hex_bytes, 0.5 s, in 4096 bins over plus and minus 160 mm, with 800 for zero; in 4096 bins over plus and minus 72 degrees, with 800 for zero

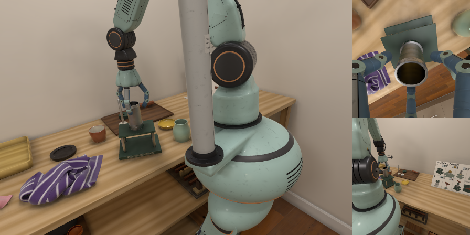R -191 308 750, -1 100 1, 85 1 -53, 74, tips 0 -45 147, 39 22 146, -39 23 147. Base. Camera 1300, -3 44 90, 100 7 0

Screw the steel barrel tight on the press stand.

8008008008008008009C98008638017B47DA80185A7D5801800800800
